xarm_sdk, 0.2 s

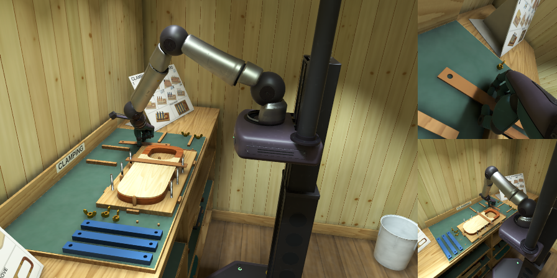R 580 -210 15, -3 -1 -100, 1 -100 1, 11, tips 17 28 106, 17 64 108, 6 44 65, -10 40 58, -21 40 52. Base. Camera 125 1067 647, 11 -91 -41, -99 -14 5
arm.set_servo_cartesian([580.5, -209.8, 14.9, 179.4, 1.6, 0.7])
arm.set_gripper_position(100)
arm.move_thumb(17.1, 27.8, 106.5)
arm.move_index(17.5, 64.5, 108.3)
arm.move_middle(6.2, 43.7, 64.9)
arm.move_ring(-9.5, 40.5, 57.8)
arm.move_little(-21.2, 40.2, 52.0)
base.move(0.0, 0.0, 0.0)

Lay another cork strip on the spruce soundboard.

arm.set_servo_cartesian([580.5, -209.6, 18.2, 179.4, 1.6, 0.7])
arm.set_gripper_position(0)
arm.move_thumb(17.2, 32.7, 104.0)
arm.move_index(18.7, 56.4, 105.1)
arm.move_middle(6.2, 43.7, 64.0)
arm.move_ring(-9.6, 41.0, 57.3)
arm.move_little(-21.0, 40.5, 51.4)
